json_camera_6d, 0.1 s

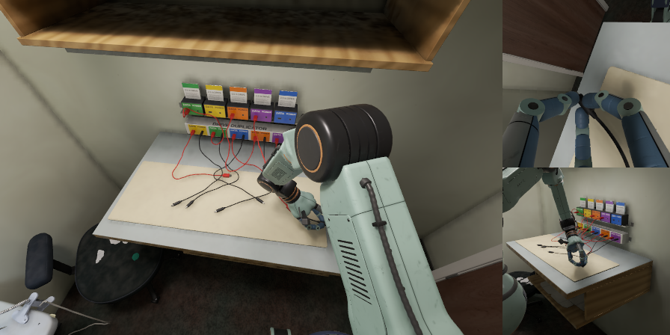R 243 189 715, 71 64 30, -59 31 74, 11, tips 0 -19 147, 10 -2 142, -11 0 144. Base. Head 8 50. Camera 1555, 0 -64 -77
{"arm": {"position": [0.243, 0.189, 0.715], "rotation": [-0.379, 0.709, -0.594, -0.594, 0.306, 0.744], "gripper": 0.011, "thumb": [0.000, -0.019, 0.147], "index": [0.010, -0.002, 0.142], "middle": [-0.011, 0.000, 0.144]}, "base": [0.000, 0.000, 0.000], "head": [0.141, 0.871]}

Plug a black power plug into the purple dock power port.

{"arm": {"position": [0.240, 0.183, 0.710], "rotation": [-0.355, 0.716, -0.601, -0.600, 0.318, 0.734], "gripper": 0.009, "thumb": [0.000, -0.019, 0.147], "index": [-0.009, -0.003, 0.132], "middle": [0.009, -0.003, 0.133]}, "base": [0.000, 0.000, 0.000], "head": [0.141, 0.872]}
